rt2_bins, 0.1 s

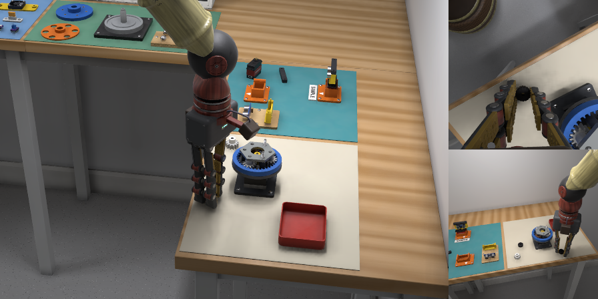R 637 170 24, 0 0 -100, 49 87 0, 22. Camera 754 -922 849, -7 83 -56, 99 10 2

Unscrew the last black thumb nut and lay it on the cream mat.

0 128 128 128 128 128 128 192
